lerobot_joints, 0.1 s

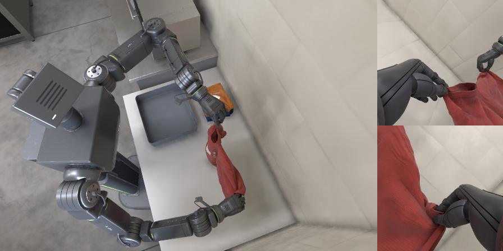R joints 13 24 -3 103 -128 42 156, 601 -210 301, 55 27 -79, 71 35 62, 0, tips 11 34 105, 18 42 105, 1 41 106, -10 38 102, -23 40 92. L joints 90 53 -82 122 56 -37 41, 519 41 488, 34 -36 -87, -60 63 -50, 0, tips 14 -38 105, 19 -45 106, 2 -39 106, -10 -38 102, -23 -40 91. Torso joints 896. Base. Camera 441 -277 1208, -4 40 -92, 100 -1 -5
{"right_j1.pos": 13.1, "right_j2.pos": 24.0, "right_j3.pos": -3.3, "right_j4.pos": 103.0, "right_j5.pos": -128.1, "right_j6.pos": 41.9, "right_j7.pos": 155.9, "right_grip.pos": 0, "right_thumb_x.pos": 10.9, "right_thumb_y.pos": 33.7, "right_thumb_z.pos": 105.0, "right_index_x.pos": 17.8, "right_index_y.pos": 41.7, "right_index_z.pos": 105.4, "right_middle_x.pos": 1.4, "right_middle_y.pos": 40.9, "right_middle_z.pos": 106.4, "right_ring_x.pos": -10.1, "right_ring_y.pos": 37.9, "right_ring_z.pos": 102.5, "right_little_x.pos": -22.7, "right_little_y.pos": 39.9, "right_little_z.pos": 91.9, "left_j1.pos": 89.8, "left_j2.pos": 52.5, "left_j3.pos": -82.5, "left_j4.pos": 122.3, "left_j5.pos": 56.4, "left_j6.pos": -37.3, "left_j7.pos": 40.9, "left_grip.pos": 0, "left_thumb_x.pos": 13.6, "left_thumb_y.pos": -38.3, "left_thumb_z.pos": 105.0, "left_index_x.pos": 19.3, "left_index_y.pos": -45.0, "left_index_z.pos": 106.3, "left_middle_x.pos": 2.0, "left_middle_y.pos": -38.7, "left_middle_z.pos": 105.6, "left_ring_x.pos": -10.3, "left_ring_y.pos": -38.1, "left_ring_z.pos": 102.2, "left_little_x.pos": -23.5, "left_little_y.pos": -39.8, "left_little_z.pos": 91.3, "t1.pos": 896.3, "forward.pos": 0.0, "left.pos": 0.0, "turn_left.pos": 0.0}

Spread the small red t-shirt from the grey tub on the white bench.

{"right_j1.pos": 19.9, "right_j2.pos": 22.5, "right_j3.pos": -5.5, "right_j4.pos": 97.2, "right_j5.pos": -127.8, "right_j6.pos": 41.0, "right_j7.pos": 154.8, "right_grip.pos": 0, "right_thumb_x.pos": 15.1, "right_thumb_y.pos": 59.4, "right_thumb_z.pos": 93.0, "right_index_x.pos": 15.8, "right_index_y.pos": 26.5, "right_index_z.pos": 98.2, "right_middle_x.pos": 3.9, "right_middle_y.pos": 32.3, "right_middle_z.pos": 101.6, "right_ring_x.pos": -10.1, "right_ring_y.pos": 38.6, "right_ring_z.pos": 102.4, "right_little_x.pos": -23.1, "right_little_y.pos": 40.2, "right_little_z.pos": 91.9, "left_j1.pos": 92.9, "left_j2.pos": 50.0, "left_j3.pos": -82.5, "left_j4.pos": 115.0, "left_j5.pos": 62.4, "left_j6.pos": -37.3, "left_j7.pos": 36.0, "left_grip.pos": 0, "left_thumb_x.pos": 15.9, "left_thumb_y.pos": -63.6, "left_thumb_z.pos": 93.1, "left_index_x.pos": 16.5, "left_index_y.pos": -27.7, "left_index_z.pos": 98.6, "left_middle_x.pos": 3.8, "left_middle_y.pos": -31.8, "left_middle_z.pos": 101.6, "left_ring_x.pos": -10.3, "left_ring_y.pos": -37.6, "left_ring_z.pos": 102.2, "left_little_x.pos": -23.4, "left_little_y.pos": -40.6, "left_little_z.pos": 91.3, "t1.pos": 896.5, "forward.pos": 0.0, "left.pos": -0.1, "turn_left.pos": 0.0}
